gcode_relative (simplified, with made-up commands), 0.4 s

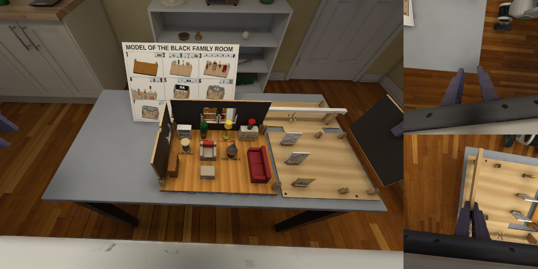R 438 -529 198, 0 0 -100, 0 100 0, 6. L 330 410 286, 0 0 -100, -97 -23 0, 30. Base. Head 2 54. Camera 143 2 564, 59 2 -81, 3 -100 0

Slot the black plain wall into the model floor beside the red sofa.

T1 G91 G1 X0.3 Y60.8 Z23.2 A0.0 B0.0 C0.0 S0.0
